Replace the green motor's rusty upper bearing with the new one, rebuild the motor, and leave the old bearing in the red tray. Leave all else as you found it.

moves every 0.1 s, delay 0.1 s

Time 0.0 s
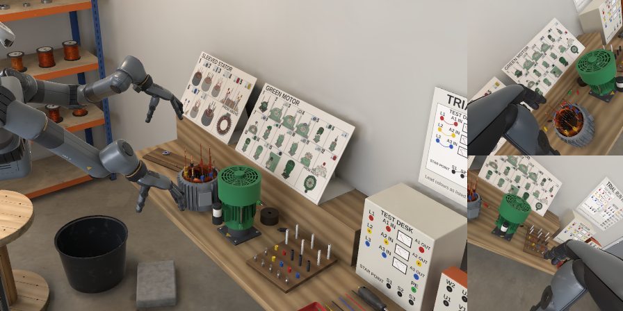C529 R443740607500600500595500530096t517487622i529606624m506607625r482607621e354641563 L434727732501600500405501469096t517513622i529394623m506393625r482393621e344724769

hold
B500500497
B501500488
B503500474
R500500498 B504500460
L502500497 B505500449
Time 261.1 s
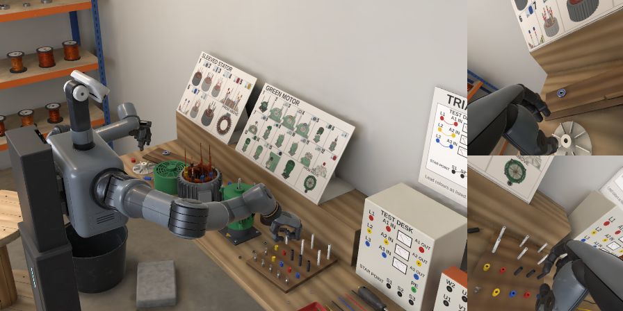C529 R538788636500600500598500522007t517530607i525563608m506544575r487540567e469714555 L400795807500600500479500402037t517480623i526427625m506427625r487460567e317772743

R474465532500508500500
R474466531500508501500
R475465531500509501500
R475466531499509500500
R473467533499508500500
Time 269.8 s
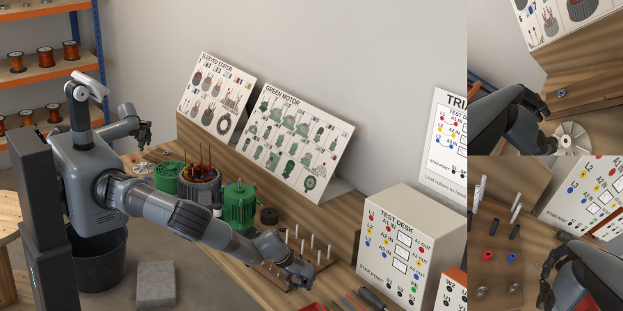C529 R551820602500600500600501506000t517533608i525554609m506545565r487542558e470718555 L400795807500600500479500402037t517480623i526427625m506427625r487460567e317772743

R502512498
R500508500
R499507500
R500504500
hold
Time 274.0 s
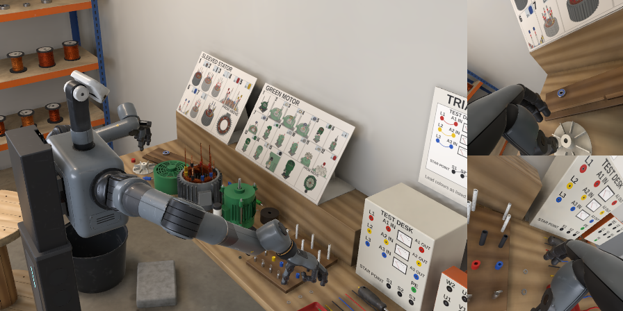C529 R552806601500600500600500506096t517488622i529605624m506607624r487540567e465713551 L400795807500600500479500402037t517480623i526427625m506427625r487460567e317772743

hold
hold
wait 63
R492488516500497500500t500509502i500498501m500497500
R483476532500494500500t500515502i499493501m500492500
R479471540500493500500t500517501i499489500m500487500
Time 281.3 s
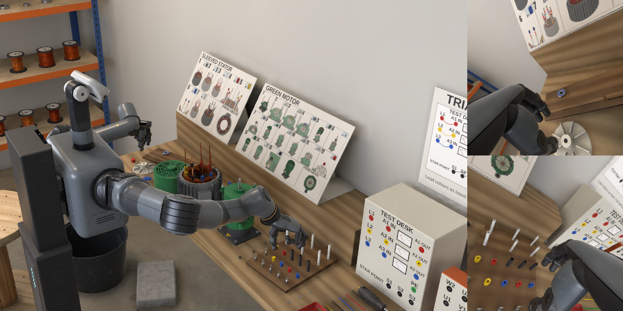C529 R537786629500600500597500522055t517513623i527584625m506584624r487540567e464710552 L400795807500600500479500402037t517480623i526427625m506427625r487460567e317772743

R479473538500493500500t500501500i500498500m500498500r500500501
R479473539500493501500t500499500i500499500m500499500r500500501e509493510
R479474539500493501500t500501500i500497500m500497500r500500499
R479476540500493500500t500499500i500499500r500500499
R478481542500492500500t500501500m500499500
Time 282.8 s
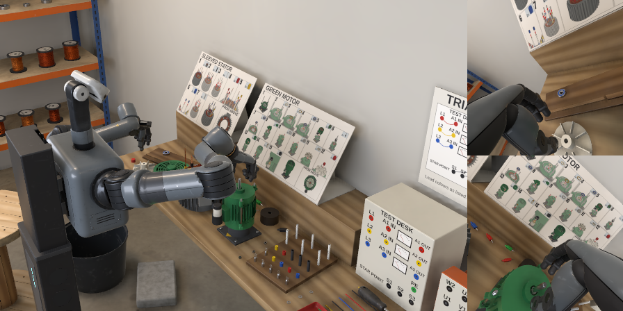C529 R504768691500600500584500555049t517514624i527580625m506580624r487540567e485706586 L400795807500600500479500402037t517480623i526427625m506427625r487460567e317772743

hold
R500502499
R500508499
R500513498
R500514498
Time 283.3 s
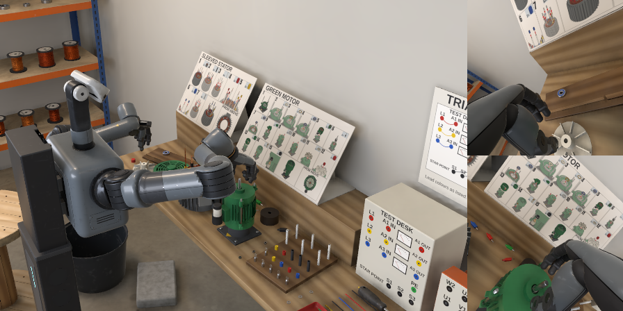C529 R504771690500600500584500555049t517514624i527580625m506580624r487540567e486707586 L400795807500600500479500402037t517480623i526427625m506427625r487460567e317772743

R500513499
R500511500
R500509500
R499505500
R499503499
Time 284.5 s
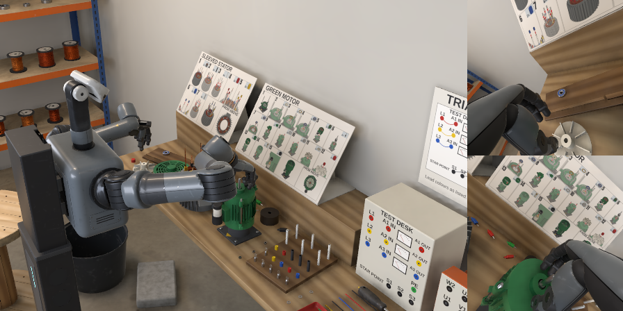C529 R504775690501600501584499555043t516516624i526577625m506575624r487540567e486709586 L400795807500600500479500402037t517480623i526427625m506427625r487460567e317772743

Ri499494500m500495500
Ri499493499m500495500
Ri499493499m500495500
Ri499493499m500495500
Ri500495500m500495500
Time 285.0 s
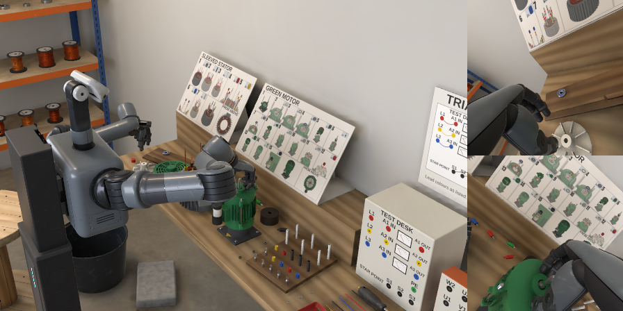C529 R504775690501600501584499555036t516515623i526569625m506567624r487540567e486709586 L400795807500600500479500402037t517480623i526427625m506427625r487460567e317772743

Ri500496500m500495500
Ri500496500m500500499
Ri500495500m500501500
Ri500495500
Rt501509499i500497499m500497499
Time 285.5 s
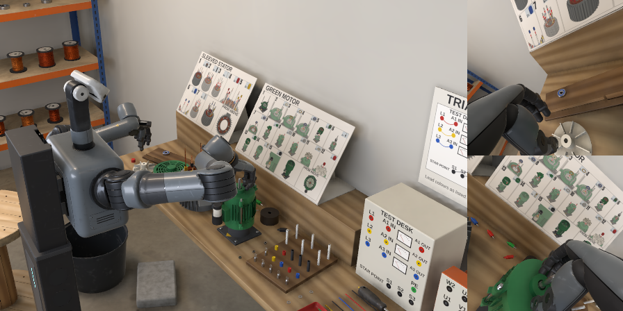C529 R504775690501600501584499555034t516514624i525565625m506565625r487540567e486709586 L400795807500600500479500402037t517480623i526427625m506427625r487460567e317772743

Rt502524495i499490496m500490496r500500498
Rt504538490i499484494m500484493r500500497
Rt504540487i498481493m500483492
R501502500t505540487i498480493m500483492r500500497
R501499500i498479492m500483492r500500497
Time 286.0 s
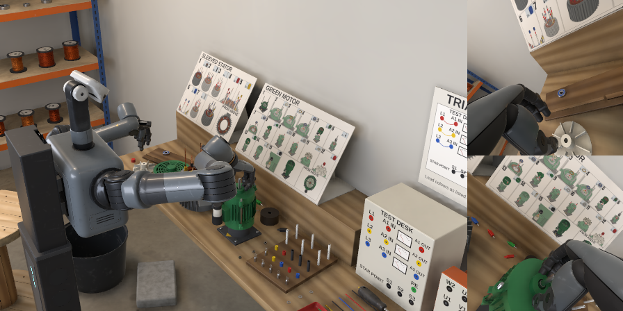C529 R504775690500600501584499555028t515518623i525564624m506562624r487540564e486709586 L400795807500600500479500402037t517480623i526427625m506427625r487460567e317772743

R501496500
R501492500t505537488i498481493m500484493r500500497
R500490500t504530492i499484495m500487495
Rt505534490i498482494m500485494r500500497
R499497500t506537488i498480493m500483492r500501497
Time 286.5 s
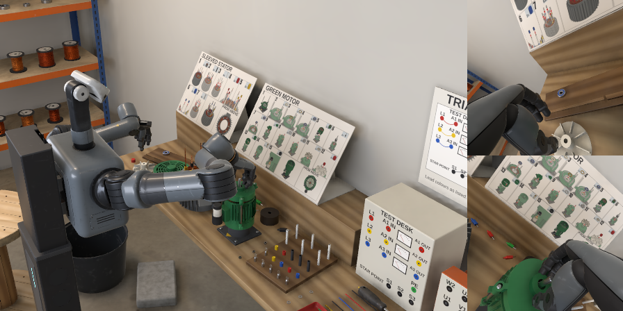C529 R504773690500600500584500555028t516519623i525565625m506562624r487540559e486708586 L400795807500600500479500402037t517480623i526427625m506427625r487460567e317772743

Rt506539487i498479492
hold
R500495500r500501499
R500486499
R500480499
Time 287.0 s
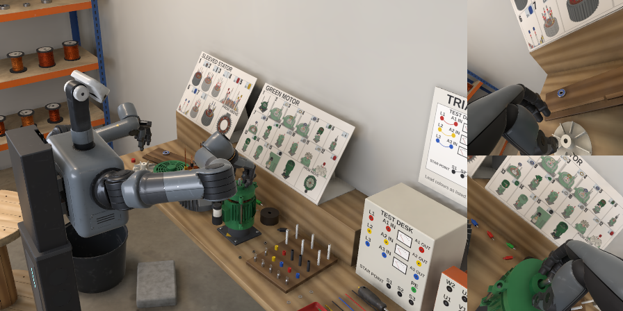C529 R504770690500600500584500555028t516519623i525565625m506562624r487542557e486707585 L400795807500600500479500402037t517480623i526427625m506427625r487460567e317772743

R500478500
R500479500
R500479500e496489499
R500478500
R500478500
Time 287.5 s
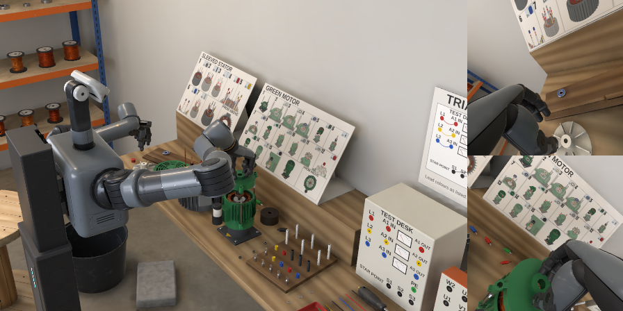C529 R504759690500600500584500555028t516519623i525565625m506562624r487542556e484702584 L400795807500600500479500402037t517480623i526427625m506427625r487460567e317772743

R506481494
R517485483
R528491473500501500500
R536496465
R539498463500501500500
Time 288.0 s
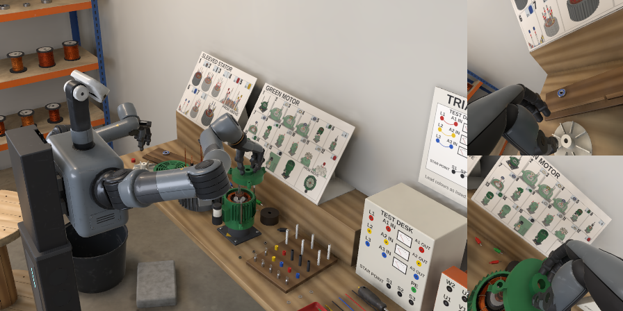C529 R513753681500600500584500554028t516519623i525565625m506562624r487542556e481701578 L400795807500600500479500402037t517480623i526427625m506427625r487460567e317772743

R540499462e487502477
R539500463500501500500e488501480
R539500463e490502484
R539504462499502500500
R538511463
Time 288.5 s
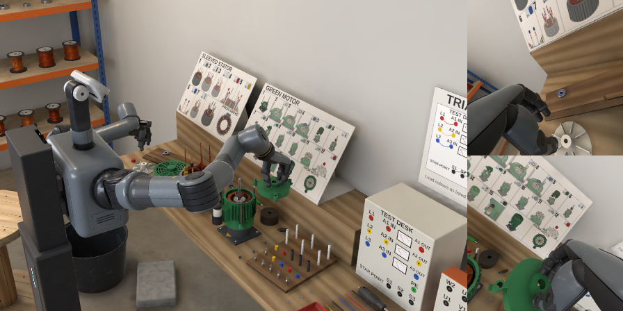C529 R536753659500600500585500552028t516519623i525565625m506562624r487542556e474704565 L400795807500600500479500402037t517480623i526427625m506427625r487460567e317772743

R536519466500501500500
R533526469
R530532471500501499500
R528536472500502499500
R527538474500502500500
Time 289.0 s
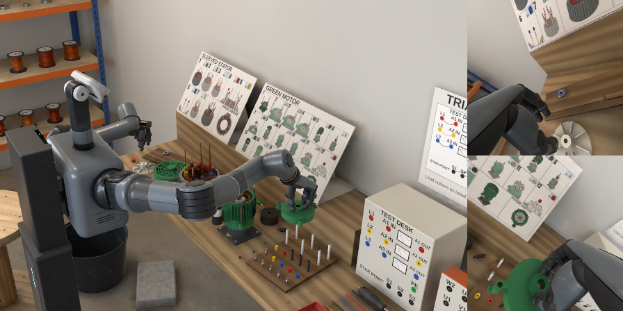C529 R554768642500600500586500551028t516519623i525565625m506562624r487542556e474708562 L400795807500600500479500402037t517480623i526427625m506427625r487460567e317772743

R527539474
R527539474500501500500e507508506
R527538474
R527537474500501499500
R527538474500502499500
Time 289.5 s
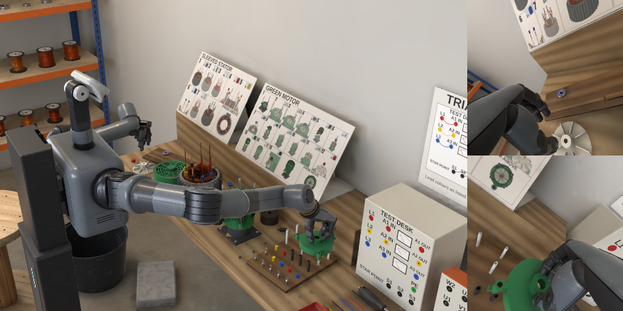C529 R569790628500600500587500549028t516519623i525565625m506562624r486542556e478714566 L400795807500600500479500402037t517480623i526427625m506427625r487460567e317772743

R527538474
R527538474500501500500
R522533480
R512527489
R503520497500501499500e504509507
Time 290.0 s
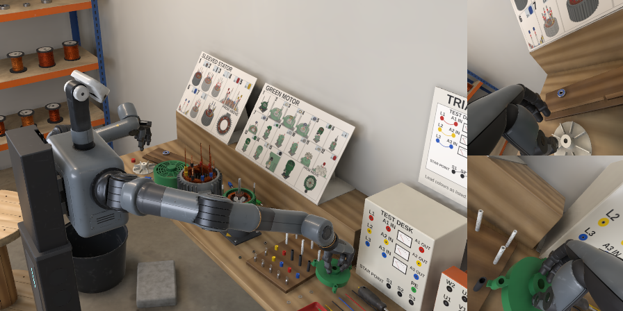C529 R581809616499600500588501548027t516519623i525565625m506561624r487542556e484725573 L400795807500600500479500402037t517480623i526427625m506427625r487460567e317772743

R500514500e503504506
R499509500
R499510501
R500508500
hold
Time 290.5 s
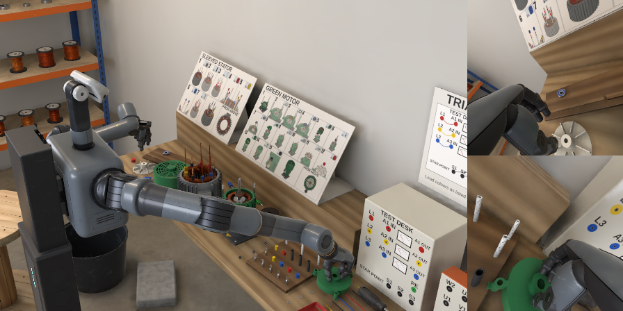C529 R581813616501600500588499547027t516519623i525565625m506561624r487542556e485727575 L400795807500600500479500402037t517480623i526427625m506427625r487460567e317772743

hold
hold
R500499499500498501500
R500492498500496501500
R502494496500490500500
R502500495500485500500
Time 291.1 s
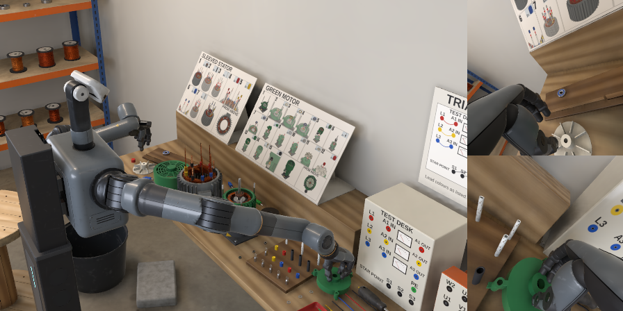C529 R581812616500600500586500551027t516519623i525565625m506561624r487542556e485728575 L400795807500600500479500402037t517480623i526427625m506427625r487460567e317772743

R500507497500488500500
R500509500
R500506500
R499504500
hold
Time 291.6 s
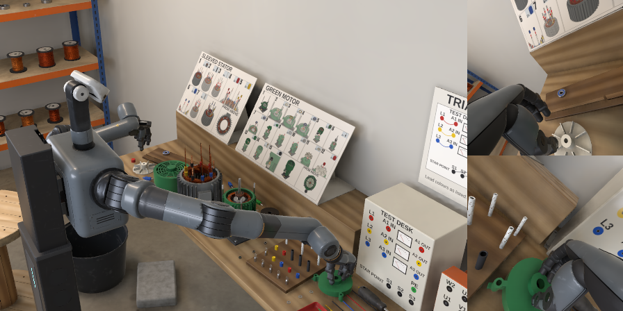C529 R582814615501600500578500562027t517519624i525565625m506560623r487542556e485732576 L400795807500600500479500402037t517480623i526427625m506427625r487460567e317772743

hold
R500502499500500501500t502521496i499489497m500492497
R499500499t499500500i500499500m500499500
Rt500499500i500501500m500501500
R500500500t500499500i500502500m500502500
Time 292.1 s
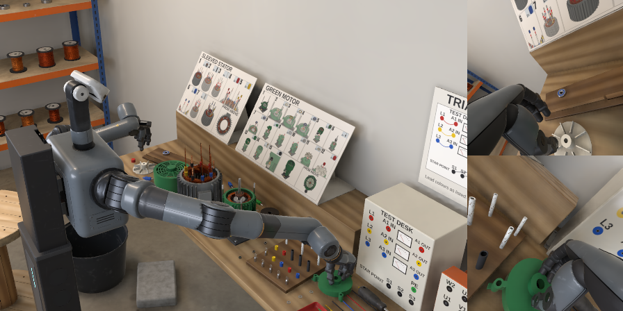C529 R582814615500600500578500562031t516516624i525566625m506561624r487542556e485732576 L400795807500600500479500402037t517480623i526427625m506427625r487460567e317772743

Rt500499500i500502500m500503500
R500499500t500498500i500503500m500503500
R500495500t501495499i501510499m500512500r500499504
R500490500t501494500i501513500m500515501r500499505
R500484500t500498500i501510500m500513501r500500506
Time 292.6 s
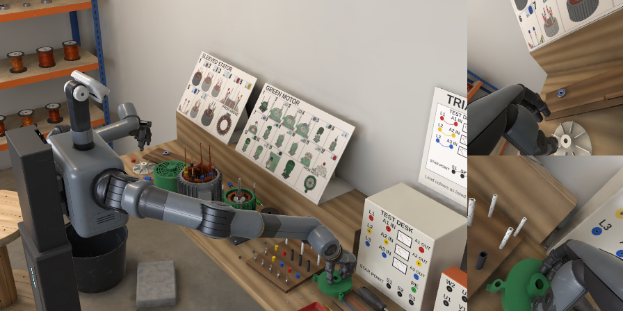C529 R582812615500600500578500562045t517512623i526575625m506572624r487541560e485731575 L400795807500600500479500402037t517480623i526427625m506427625r487460567e317772743

R500479500t500501500i500504500r500499506
R500485500t500503500r500499505
Rm500501500
hold
Rr500500501
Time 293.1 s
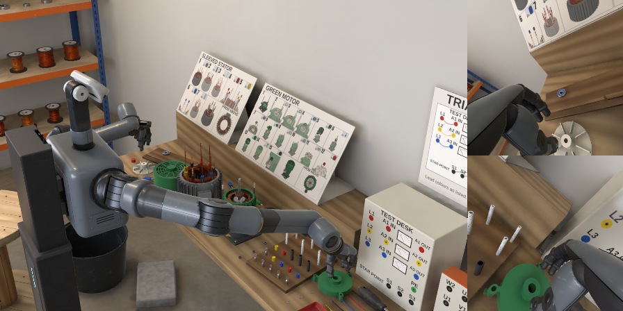C529 R582806615500600500579500562049t517513623i526579625m506579625r487540566e484728573 L400795807500600500479500402037t517480623i526427625m506427625r487460567e317772743

hold
Rt500498501i501504501m500496498
Rt499490501i501512502m500480488
Rt500480500i502520500m500468469
Rt500477498i502521498m500471461
Rm500484467
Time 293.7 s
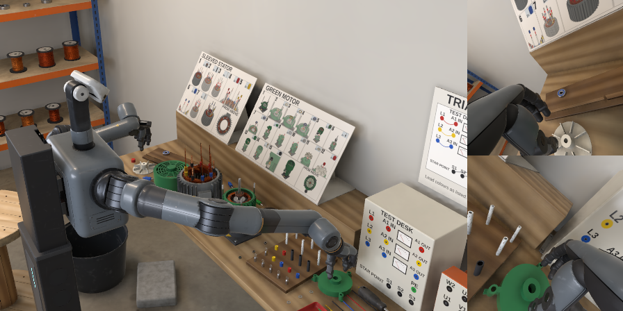C529 R582806615500600500578500562058t516499625i528595626m506553604r487540567e484728574 L400795807500600500479500402037t517480623i526427625m506427625r487460567e317772743

Rm500496481
Rt500497499m500499491
Rm500500495
hold
R497498503t501502501i500498501
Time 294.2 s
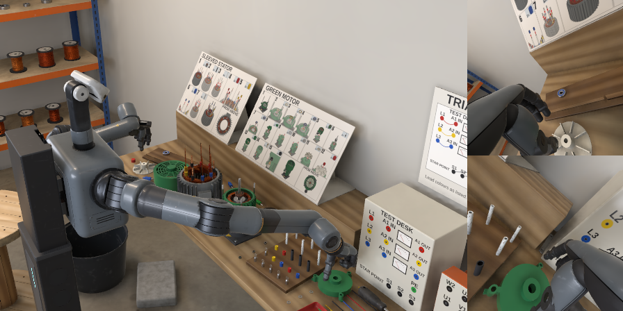C529 R582806615500600500578500562071t517487622i529605624m506544576r487540567e484728574 L400795807500600500479500402037t517480623i526427625m506427625r487460567e317772743

R486490514502501501500t500508502i499492501e494484492
R473482526503501502500t500511502i499489501
R465478531503501503500t500510501i499488500
R464478533504501503500t500510498i499488494
R465478533504501503500t500510493i499488489
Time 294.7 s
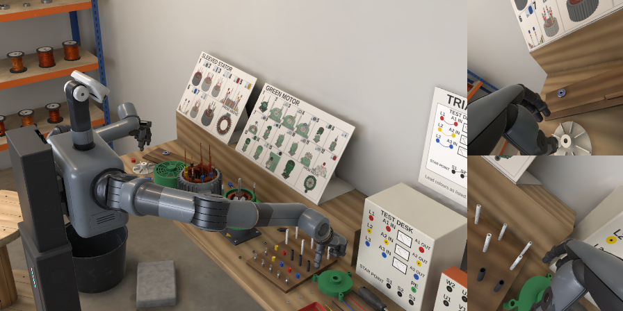C529 R570799626497600504579500561053t517499624i528592625m506544575r487540567e480718567 L400795807500600500479500402037t517480623i526427625m506427625r487460567e317772743

R465480533504501503500t500511488i499488485
R465479533504501503500t500512486i500497493
R465479533504501503500t500504493i500497494
R466478533504501503500t500504495i500498498
R466478533504501503500t500501501e496491498
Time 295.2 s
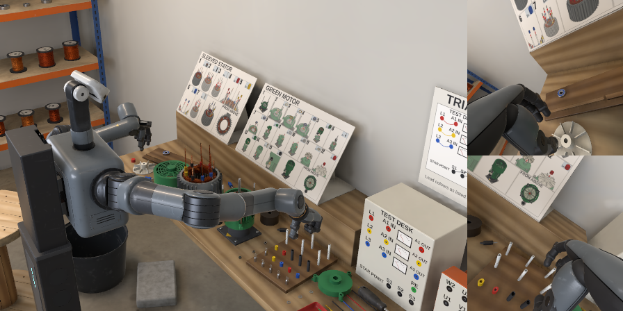C529 R551788644493599511581499559031t517514610i527579610m506544575r487540567e475713562 L400795807500600500479500402037t517480623i526427625m506427625r487460567e317772743

R465479533504501503500t500508499i499492498m500500497r500500498
R465479532504501503500t500501500i500498499m500500501r500499500
R466479533503501504500t501505498i500495498m500500499r500500498
R466479533503501504500t500497498i500504501m500500502r500500501
R466479533504501503500
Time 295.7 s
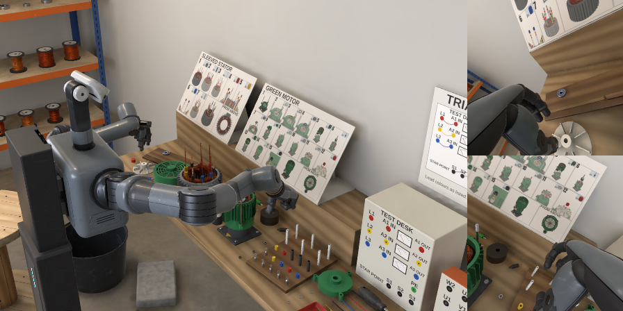C529 R532776662488598518582500557023t518519609i526572608m506544574r487540565e475710563 L400795807500600500479500402037t517480623i526427625m506427625r487460567e317772743

R466479533504501502500m500500501
R465479533504501503500e505493510
R465479533504501503500
R465478533504501503500
R467482531503501503500
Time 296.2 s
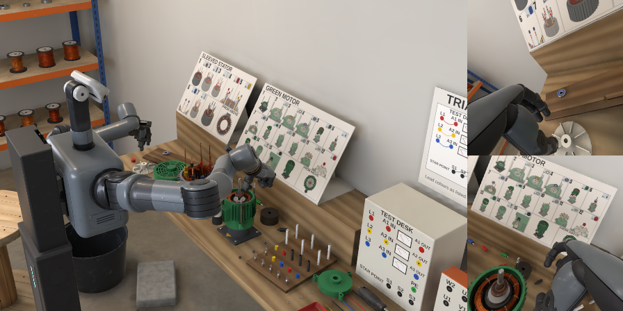C529 R514765680484595525583499555028t517516608i527576609m506544575r487540567e478708568 L400795807500600500479500402037t517480623i526427625m506427625r487460567e317772743

R477493522502500502500
R487506512502500501500
R495508504
hold
hold
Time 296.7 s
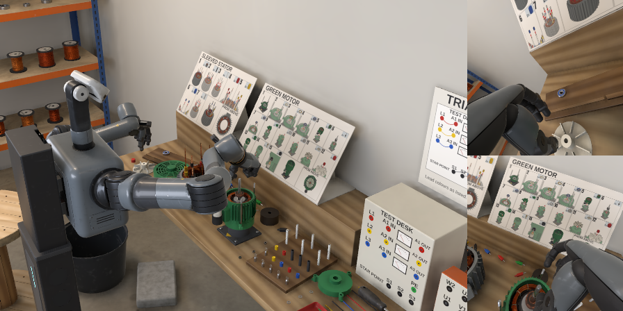C529 R505763689482594529584500555028t517516608i527576609m506544575r487540567e480709572 L400795807500600500479500402037t517480623i526427625m506427625r487460567e317772743

hold
R499509500
R499520499
R499529499
R499532500
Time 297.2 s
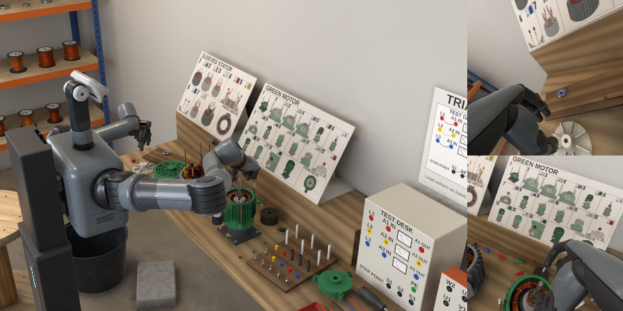C529 R504769689482594529584500555028t517516608i527576609m506544575r487540567e481712572 L400795807500600500479500402037t517480623i526427625m506427625r487460567e317772743

R499532500
R500528500e504510504
R500521500
R500513500
R500506499
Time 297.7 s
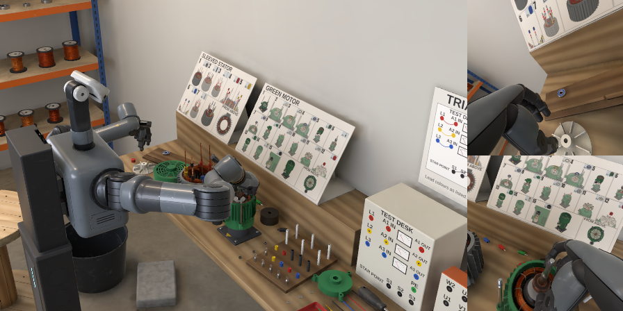C529 R504783689481594529584500555028t517516608i527576609m506544575r487540567e483717574 L400795807500600500479500402037t517480623i526427625m506427625r487460567e317772743

hold
hold
hold
Rt500505500i499495500
hold
Ri499495500
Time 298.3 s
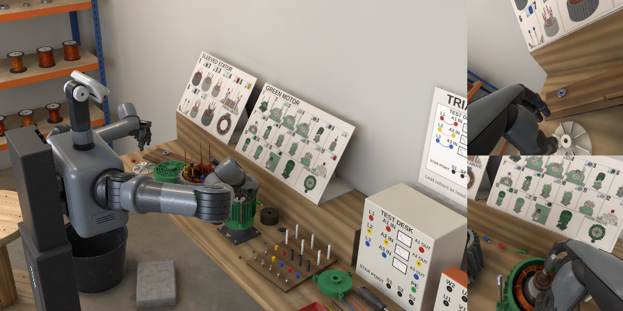C529 R504784689482594529584500555027t517516608i527576609m506544575r487540567e483717573 L400795807500600500479500402037t517480623i526427625m506427625r487460567e317772743

Rt500503500i499495500
Ri500495500
Rt500502500i500495500
Rt500503500i500495500
Rt500502500i500497500
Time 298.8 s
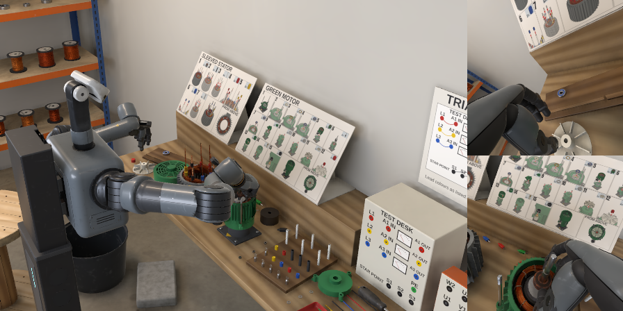C529 R504784689482594529584500555017t517522608i526567609m506544575r487540567e483717573 L400795807500600500479500402037t517480623i526427625m506427625r487460567e317772743

Rt501503499i500496498m500500499r500500499
Rt501507498i500493496m500500497r500500497
Rt501510496i499490494
Ri499490495m500500497r500500497
R500495500t501512496i499488495m500500497r500500497
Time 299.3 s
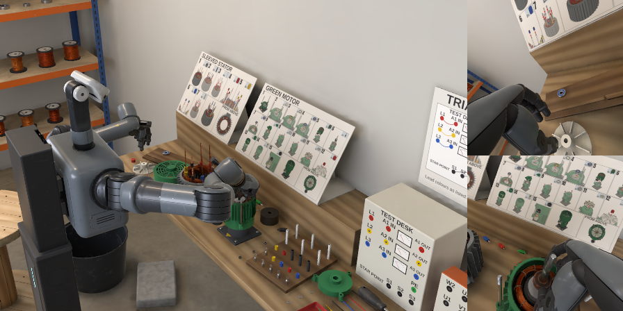C529 R504784689482594529584500555014t517524608i526566609m506544572r487540564e483717573 L400795807500600500479500402037t517480623i526427625m506427625r487460567e317772743

R500487500m500500497r500500497
R500480500m500500497r500500497
R500477500t503511496m500500497r500500497
R500477500
R500477500m500500497r500501498
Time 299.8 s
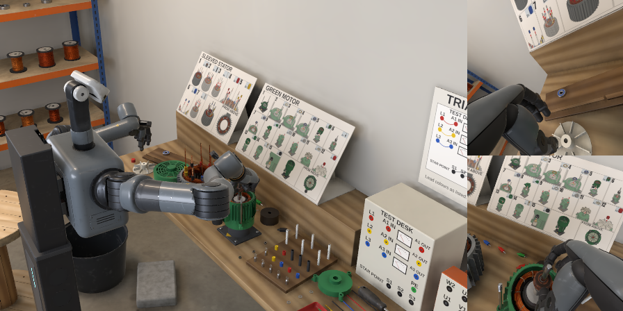C529 R504775689482594529584500555014t516524608i526566609m506544568r487540559e482713572 L400795807500600500479500402037t517480623i526427625m506427625r487460567e317772743

R500478500
R500477500m500500497r500501498
R503483493500502500500
R508492482500505500500
R514503469500508500500m500501499r500502499
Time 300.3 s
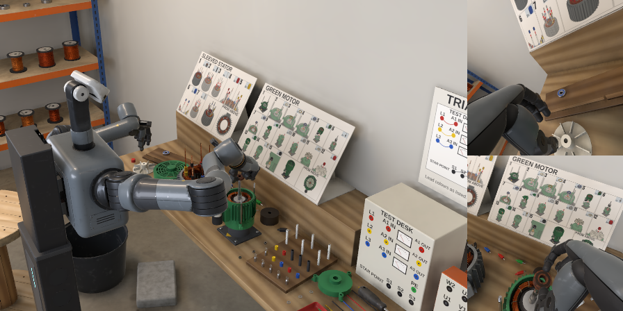C529 R505765687482594529585500553014t516524608i526566609m506544564r487541557e479709568 L400795807500600500479500402037t517480623i526427625m506427625r487460567e317772743

R518513460500510500500
R520518456500512501500
R521520456500512501500
R521520456499512500500
R520520456499513500500
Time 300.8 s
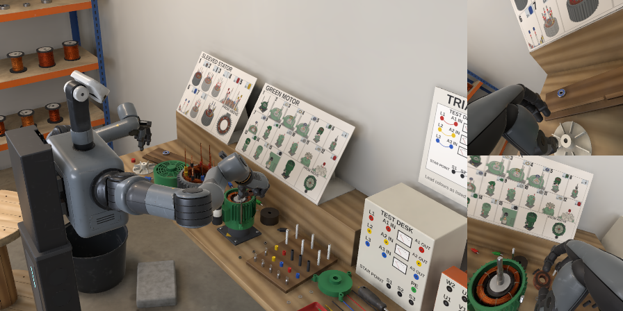C529 R515773665488594532594500535014t516524608i526566609m506545563r486543556e468710555 L400795807500600500479500402037t517480623i526427625m506427625r487460567e317772743

R520520456500513500500
R521520456500512500500
R521519456500512500500
R520519456500512500500
R520519456500512499500
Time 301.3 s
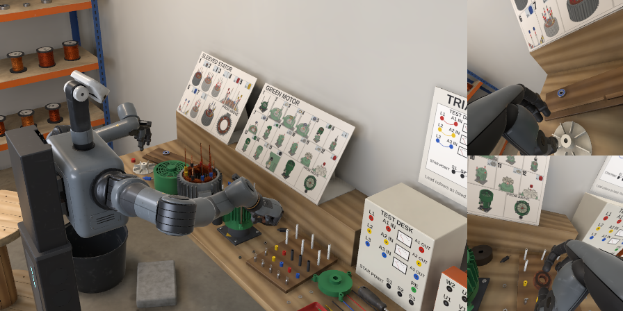C529 R527783641495594534599500513014t516524608i526566609m506545563r486543556e459709548 L400795807500600500479500402037t517480623i526427625m506427625r487460567e317772743

R520520456499512499500
R520520456499513500500
R520520456500513500500
R521519456500512500500
R521519456500512500500
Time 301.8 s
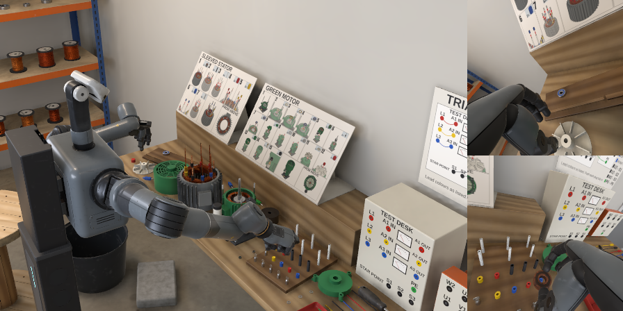C529 R538794617504594534599500490014t516524608i526566609m506545563r486543556e455709546 L400795807500600500479500402037t517480623i526427625m506427625r487460567e317772743

R520520456500512500500
R520520457500512500500
R520519457500512500500
R520519456500513499500
R520519457500513499500
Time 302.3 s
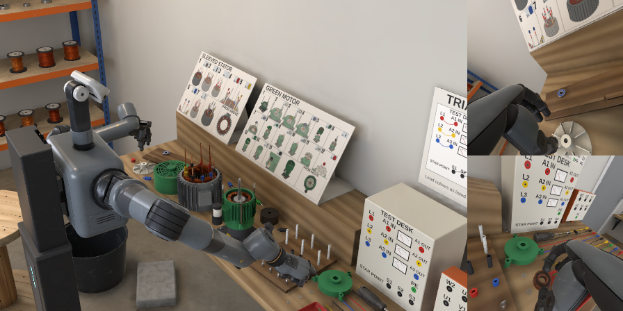C529 R548804596510594533595500470014t516524608i526566609m506545563r486543556e456710546 L400795807500600500479500402037t517480623i526427625m506427625r487460567e317772743

R520519457500512500500
R516515467499509500500
R508507483499505500500
Rt504511495
hold
